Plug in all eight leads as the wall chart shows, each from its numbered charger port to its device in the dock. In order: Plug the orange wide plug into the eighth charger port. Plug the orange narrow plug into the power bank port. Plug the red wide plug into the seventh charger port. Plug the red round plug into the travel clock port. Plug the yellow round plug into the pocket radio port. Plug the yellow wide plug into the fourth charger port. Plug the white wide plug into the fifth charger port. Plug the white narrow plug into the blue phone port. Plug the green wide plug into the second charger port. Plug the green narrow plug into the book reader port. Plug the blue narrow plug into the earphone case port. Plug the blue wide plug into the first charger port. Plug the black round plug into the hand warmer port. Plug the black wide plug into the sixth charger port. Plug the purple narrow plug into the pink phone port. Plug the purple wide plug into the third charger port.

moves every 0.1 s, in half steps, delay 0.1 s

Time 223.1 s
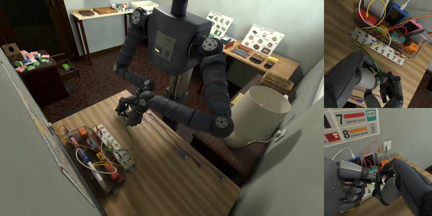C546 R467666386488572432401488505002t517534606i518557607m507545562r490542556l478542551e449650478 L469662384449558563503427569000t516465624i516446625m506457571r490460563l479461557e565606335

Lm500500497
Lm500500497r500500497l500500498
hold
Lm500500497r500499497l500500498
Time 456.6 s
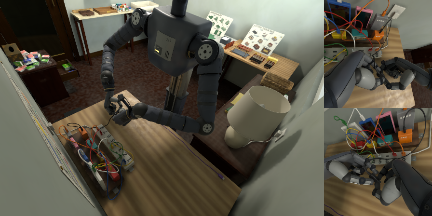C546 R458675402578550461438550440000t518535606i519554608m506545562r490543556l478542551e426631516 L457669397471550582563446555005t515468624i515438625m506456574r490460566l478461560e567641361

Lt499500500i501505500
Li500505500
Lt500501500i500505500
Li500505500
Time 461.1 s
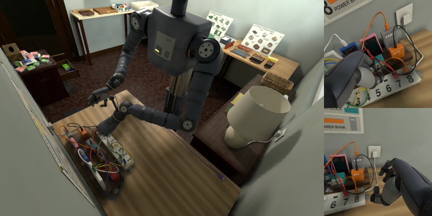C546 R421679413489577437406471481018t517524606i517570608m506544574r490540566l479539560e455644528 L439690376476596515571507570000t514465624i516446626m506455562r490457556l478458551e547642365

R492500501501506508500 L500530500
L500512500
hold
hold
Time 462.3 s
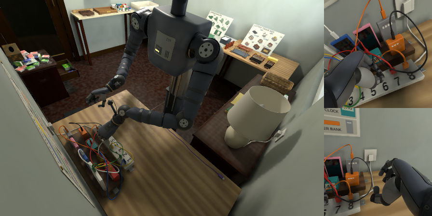C546 R419679413481576438408464486018t517524606i517570608m506544574r490540566l479539560e458646527 L438700376480597513569505572000t514465624i516446626m506455562r490456556l478458551e544644368

L504510500
L502510502
hold
hold
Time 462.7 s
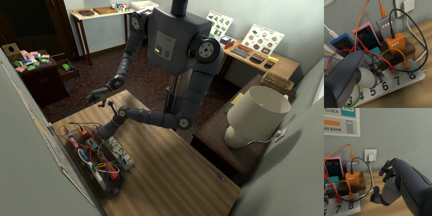C546 R419679413481576438408464486018t517524606i517570608m506544574r490540566l479539560e458646527 L439700376479597513569505572000t514465624i516446626m506455562r490456556l478458551e544644369

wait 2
Lt502485495i502515494m500500501
L504508500t503477491i504523490r500501501l501501501
L504512500502492500500t504473488i505526487r500501500
L506516502502486500500i505526487
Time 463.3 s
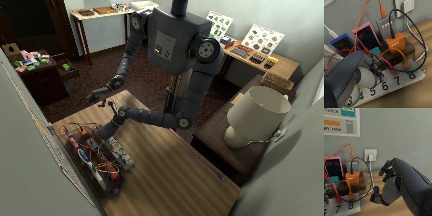C546 R419679413481576438408464486018t517524606i517570608m506544574r490540566l479539560e458646527 L439701376479597513569505572000t514464624i516446625m506455563r490457556l478458551e544644369

L506518502500496498500i505526486l500499500
L506522502500510498500m500500499
L506526500500518498500
L506528500502516498500
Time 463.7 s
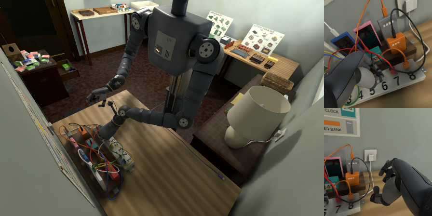C546 R419679414480576438408464486018t517524606i517570608m506544574r490540566l479539560e458646527 L439701376478597512568506573000t514463624i516446625m506455563r490457556l478458551e544644370

L508532501502502498500
L508534501502490498500
L506532504502490496500e499508512
hold
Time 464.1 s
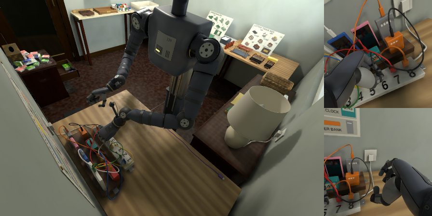C546 R419679414480576438408464486018t517524606i517570608m506544574r490540566l479539560e458646527 L439703376478597513570506571000t515463624i516446625m507455563r490457556l478458551e545645370

hold
hold
Re486494501
Re462484502
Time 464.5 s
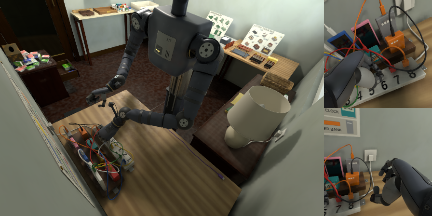C546 R419679414480576438408464486018t517524606i517570608m506544574r490540566l479539560e458646527 L439703376479597513569506572000t514463624i516446625m507455563r490457556l478458551e544644369

Re444478500
Re440474498
Re439472494
Re453476493
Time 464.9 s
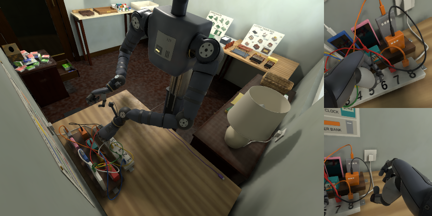C546 R419679414480575437408464486018t517524606i517570608m506544574r490540566l479539560e448642527 L439703376479597513569506572000t514463624i516446625m507455563r490457556l478458551e544644369

hold
hold
hold
R514504503504496500500t501505500i501495500 L506516502t504476490i505524488m500500501l500501500
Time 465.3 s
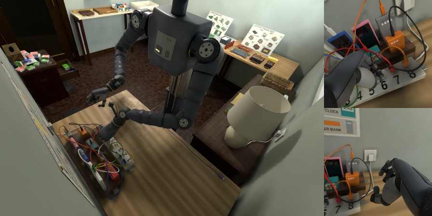C546 R419679414480576438408464486018t517524606i517570608m506544574r490540566l479539560e442639526 L439703376479597513569506572000t514463624i516446625m507455563r490457556l478458551e544644369

R531504508508494499500 L504508502t502489496i502511495m500500503r500500503l500500501
R545506515514490499500i500496500 L502506502t501504500i500494499m500501506r500503506l501501504
R557506516516488499500t500502500e499494510 L502504502t501511501i499487500m500501509r500502509l501502505
R563506518518488499500t500499499i500498499 Lt501512501i499486500m500501504r500502508
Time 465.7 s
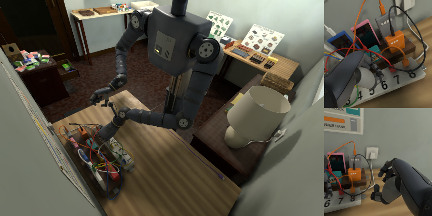C546 R424680416483579441408465480011t518528606i518565608m506544574r490540566l479539560e443639528 L439703376480597513569505572000t514464624i516444625m507455566r490458558l478458553e544644369

R563506518520488499500t500503498i501494498m500500498r500500498l500500498 Li499491501m500500502r500500506
R563508518520488499500t500499500i500499500m499500500r500500501l500501500 Lt500503500i500498500m500500502r500500505l500500502
R563508518518488499500t500504499i500496499m500500499r500500499l500500499 L502500498i500501500r500500504
R563508518518488497500t500499501i499503501m500500501r500500501l500500501e508504501 L508478495t500499500l500500502
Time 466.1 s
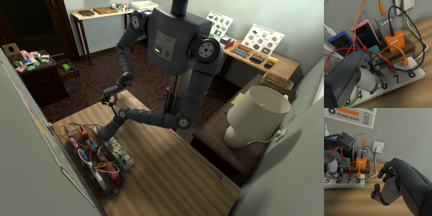C546 R438682420488587451411469467008t517530605i518562607m506544573r490540565l479539559e444639529 L439702376480597513569505572016t515475624i515431625m507456571r490460565l478460557e544644369

R565508518518486497500m500500501r500500501e508506499 L520454493m500500502
R563508518518486499500e512508497 L541438487
R565508518520488499500e518512497 L559430488r500500499
R565506520520488499500e522512495 L566428492506496500500r500500498l501501501
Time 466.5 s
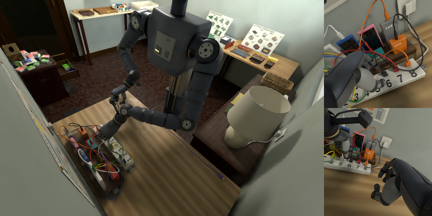C546 R452684425493592462414476455009t517529606i518564607m506543574r490540566l478539560e446640529 L443694375480597513569505572015t515474624i515432625m507456574r490460568l478460559e549643365

R565506520518488499500e522514495 L558428500514490499500
R563508520518488499500 L543430511522482499500
R563510518518488499500 L527434518528478498500
R563512518518486499500 L517444519530476498500
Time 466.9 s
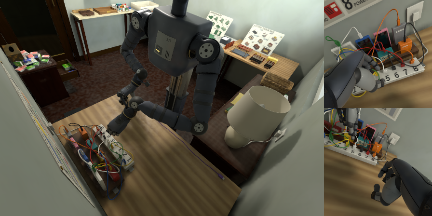C546 R466685430496597475418483445010t517529606i518565608m506543574r490540566l478539560e451643528 L456679375478596520564498577015t515474624i515432625m507456574r490460567l479461560e559640360

R563514518518488499500 L515454517530474498500e498502502
R561520518518490499500 L515460517532474498500
R559526516514490497500e527514490 L515460517532476498500
R557534516510492497500e526510492 L517460519530476498500
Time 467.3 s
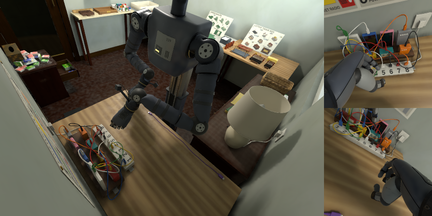C546 R479689434499599488423491437010t517529606i518565608m506543574r490540566l478539560e459647527 L459668380473589536548480585015t515474624i515432625m507456574r490460567l479461560e559641361

R553538517508494499500e528508496 L517460519530476498500
R553542517508496499500e532508496 L517460521530474498500
R551542517508496499500e530508496 L517458521530474498500
R545538515508496499500 L517458521532476498500
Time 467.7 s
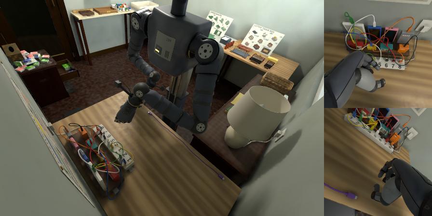C546 R491696438500600494426496433010t517529606i518565608m506543574r490540566l478539560e464649525 L462659385466580550532460586015t515474624i515432625m507456574r490460567l479461560e559643364

R539534512506496500500 L517460521532476498500
R531526508504496500500 L517462519530476498500
R522518507 L517464519528478500500
R512510505502498498500 L513472515522482499500
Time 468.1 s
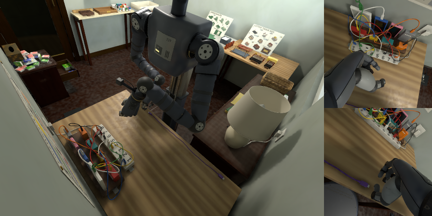C546 R499704441500600499428499430010t517529606i518565608m506543574r490540566l478539560e470650525 L466650389456567559516441579015t515474624i515432625m507456574r490460567l479461560e559645368

L509480511514488499500
L504490506508494499500
hold
hold
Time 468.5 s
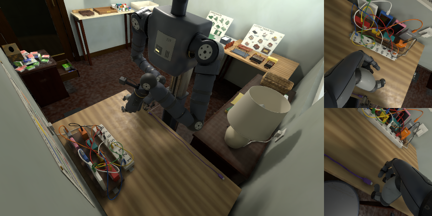C546 R501705442501600500429500430010t517529606i518565608m506543574r490540566l478539560e470650525 L468645392450560562509432573015t515474624i515432625m507456574r490460567l479461560e558647371

hold
R506522496
R509542491500498502500
R507542490
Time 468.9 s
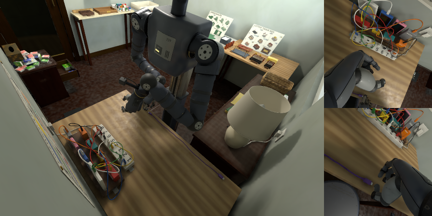C546 R501707442501600500429500430010t517529606i518565608m506543574r490540566l478539560e471651524 L468645392450560563509432572015t515474624i515432625m507456574r490460567l479461560e558647371

R506532494
R504526498e497506488
R502522500e495504490
R500514500e498502496
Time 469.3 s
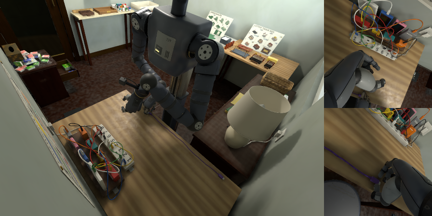C546 R503714440500600500429500429010t517529606i518565608m506543574r490540566l478539560e472652522 L468645392450560563509432572015t515474624i515432625m507456574r490460567l479461560e558647370

hold
hold
hold
Rt500505500i501495500
hold
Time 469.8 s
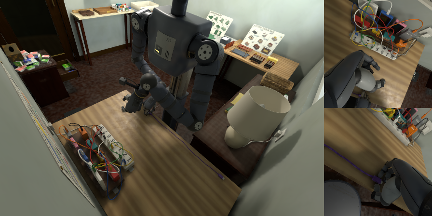C546 R503716440500600500429500429010t517529606i518564608m506543574r490540566l478539560e472652521 L468645392450560563509432572015t515474624i515432625m507456574r490460567l479461560e558647370

Ri500495500
Rt500502500i500495500
Rt500501500i499500500
Rt500499499i500498499r500500499
Rt501501498i501497498m500500497r500500497l501500498
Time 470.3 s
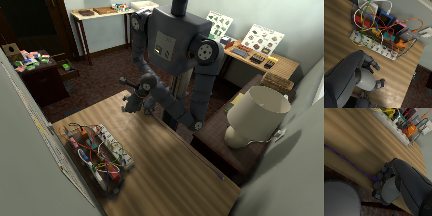C546 R503716440500600500429500429003t517534607i518560608m506543574r490540566l478539560e472652521 L468645392450560563509432572015t515474624i515432625m507456574r490460567l479461560e558647370

Rt501504497i501494497
Ri501496498m500500497r500500497l501500497
Rt500505499i501494498m500500497r500500497
Rm500500497r500500497l501500497
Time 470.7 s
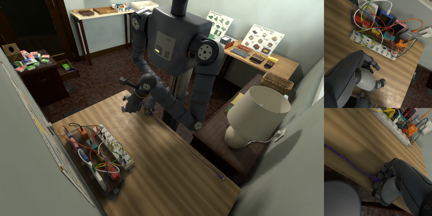C546 R503716440500600500429500429002t518534605i519558607m506543571r490540563l479539557e472652521 L468645392450560563509432572015t515474624i515432625m507456574r490460567l479461560e558647370

Rt500505498m500500497r500500497
R498490498t500506497i501494497m500500497r500500497l500500498
R496470496m500500497r500501497l500500498
R490446493496504498500
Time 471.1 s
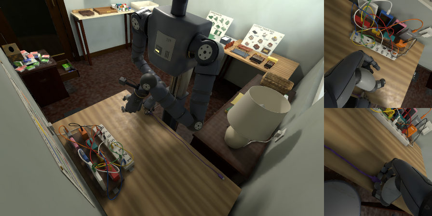C546 R502714440500600500430500429002t518534606i519558608m506544567r490540559l479539554e472652521 L468645392450560563509432572015t515474624i515432625m507456574r490460567l479461560e558647370

R481428491486512497500m500500497l500501498
R471418486480520497500
R461416479478522495500m500501498r500501499l500501499e489494511
R452424471478522495500e484496503
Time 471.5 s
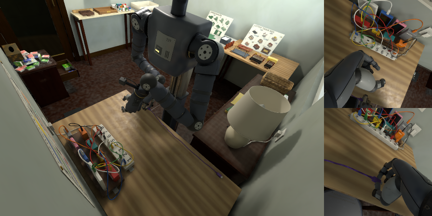C546 R498699437502599489423494437002t518534606i519558608m506544563r490541557l479540552e471651525 L468645392450560563509432572015t515474624i515432625m507456574r490460567l479461560e558647370

R444440468476524496500e484496499
R440454464474526496500t501506498m500501500r499501499l500501499e486498497
R435462460474526496500e484500493
R433464458474526496500 L496500504
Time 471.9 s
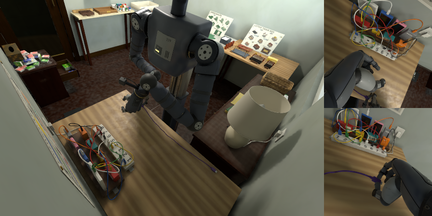C546 R486686429502596471412488453002t518534606i519558608m506545563r490542556l478541551e468650525 L468645392450560563509432572015t515474624i515432625m507456574r490460567l479461560e558647370

R433464456474524494500 L491502509
R433466456474524494500 L487506513
R431466458474526496500e489506479 L483508517
R431464458474526496500e488508475 L483508519
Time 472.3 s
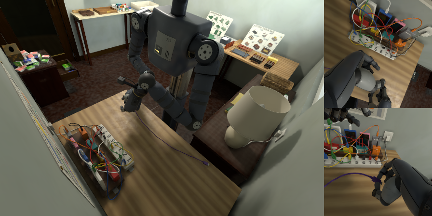C546 R471679418499588453405485473002t518534606i519558608m506545563r490542556l478542551e465650523 L466646394450560563509432572015t515474624i515432625m507456574r490460567l479461560e556648371

R433464458474526496500e492508472 L483506519
R435466458476524494500 L485506517
R439468460476524496500 L487506515
R448472465480520497500 L489504513
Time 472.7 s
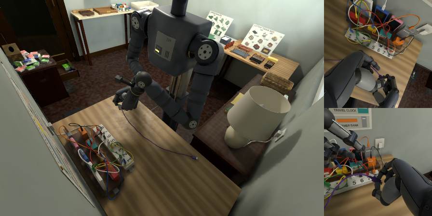C546 R457671409493579438401486493002t518534606i519558608m506545563r490542556l478542551e463652517 L462648398450560563509432572015t515474624i515432625m507456574r490460567l479461560e553648373

R462478474484516497500 L491502511
R475486484490510499500 L494502506
hold
hold
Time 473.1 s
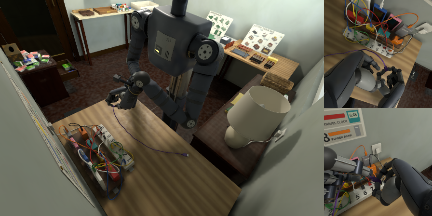C546 R449667403488572432401488505002t518534606i519558608m506545563r490542556l478542551e464654512 L460648399450560563509432572015t515474624i515432625m507456574r490460567l479461560e551649375

L500500500
hold
hold
L493514512
L487528523502500502500
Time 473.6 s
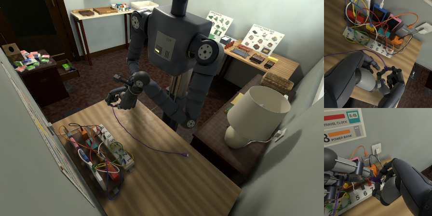C546 R450667403488572432401487505002t518534606i519558608m506545563r490542556l478542551e464654512 L460649399450560563509432572015t515474624i515432625m507456574r490460567l479461560e551649375

L485536523
L485538513502498502500
L488538495502498502500
L491536481e518500493
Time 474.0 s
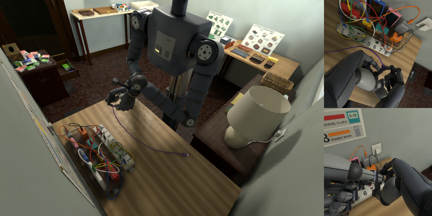C546 R450667404488572432401487505002t518534606i519558608m506545563r490542556l478542551e464654512 L457656403449558563509431571015t515474624i515432625m507456574r490460567l479461560e552651379

L489528479502500502500
L483518487
L484510497
L486502503
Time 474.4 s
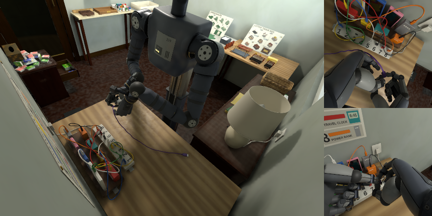C546 R450667403488572432401487505002t518534606i519558608m506545563r490542556l478542551e464654512 L454662400449557564510430570015t515474624i515432625m507456574r490460567l479461560e554651378

hold
hold
hold
hold
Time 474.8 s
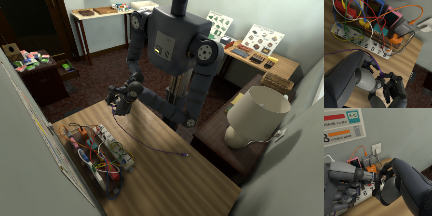C546 R450667404488572432401487505002t518534606i519558608m506545563r490542556l478542551e464654512 L453662400449557564510430571015t515474624i515432625m507456574r490460567l479461560e553651378

hold
hold
L496502504t500495500i500504500
L494504506500498498500
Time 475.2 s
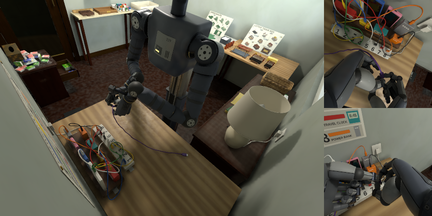C546 R450667404488572432401487505002t518534606i519558608m506545563r490542556l478542551e464654512 L453662400449557564510430571014t515474624i515432625m507456574r490460567l479461560e553651378

L492506507t500495500i500504500
L494506506t500496500i500504500
L496502504498500500500t500496500i500504500
Lt499496500i500504500
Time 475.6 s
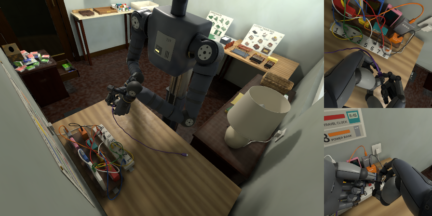C546 R450667404488572432401487505002t518534606i519558608m506545563r490542556l478542551e464654512 L451663402449558563508430571005t516468625i516438625m507456574r490460567l479461560e551651379

Lt499495500i500504500
Lt500495500i501505500
Rt500505498i501493496r500501500 Lt500500499i501505500
Lt500498499i500502500
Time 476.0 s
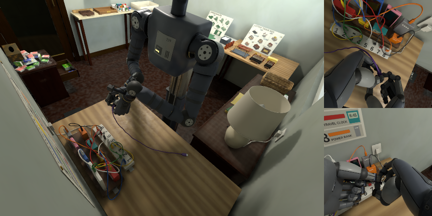C546 R450667403488572432401487505002t518534606i519558608m506545563r490542556l478542551e464654512 L451663402449558563508430571000t515464625i516442626m507456574r490460567l479461560e551651379

Lt501493498i501505498m500500499r500500499l500500499
Lt501488497i501509496m500500497r500500497l500500498
Lt501486496i502511496l501500497
Lm500500497r500500497
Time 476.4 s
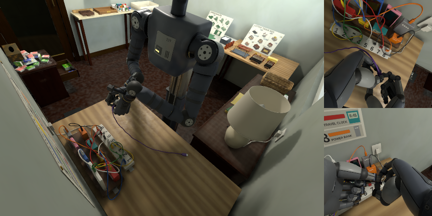C546 R450667403488572432401487505003t518534606i518558608m506545563r490543556l478542551e464654512 L451663402449558563508430571000t515463624i516444625m507456572r490460565l479461558e551651379

Lm500500497r500500497l501499497
Lm500500497r500500497
Lm500500497r500500497l500500498
Lm500500497r500500497l500500498
